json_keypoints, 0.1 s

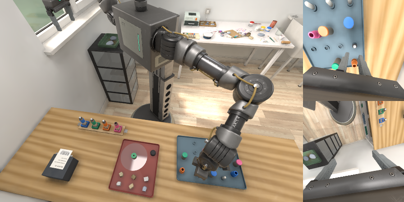R 390 -228 1352, 1 -9 -100, 79 61 -5, 110. L 248 690 890, 0 -1 -100, 91 41 0, 28. Base. Camera 522 675 1646, -39 -50 -78, -78 63 -2
{"right": {"points": [388.9, -217.2, 1471.3, 338.0, -267.2, 1354.9, 441.2, -188.5, 1348.5]}, "left": {"points": [247.7, 690.6, 1010.3, 269.4, 699.8, 890.2, 225.9, 680.1, 890.3]}, "base": [0.0, 0.0, 0.000]}

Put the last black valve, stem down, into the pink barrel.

{"right": {"points": [389.5, -217.6, 1470.9, 338.5, -267.7, 1354.6, 441.8, -188.9, 1348.2]}, "left": {"points": [242.9, 702.7, 998.0, 264.6, 712.6, 878.0, 221.1, 692.9, 878.0]}, "base": [0.1, 0.0, 0.000]}
